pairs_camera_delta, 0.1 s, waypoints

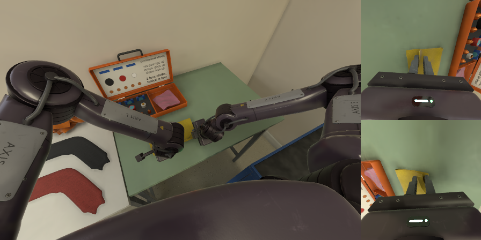R 78 67 709, -19 13 97, 33 94 -6, 20. L -118 128 663, -32 17 93, -33 -94 6, 12. Base. Head -16 54. Camera 639, 0 -58 -82

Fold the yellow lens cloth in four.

R: position x=-1 y=+0 z=+1 rotation rx=+0.1 ry=+0.0 rz=+0.0 | L: position x=+1 y=+0 z=+0 rotation rx=+0.2 ry=+0.0 rz=+0.0 grip=+8 | base forward=+0 left=+0 turn_left=+0.1 | head pan=-1.0 tilt=+0.0
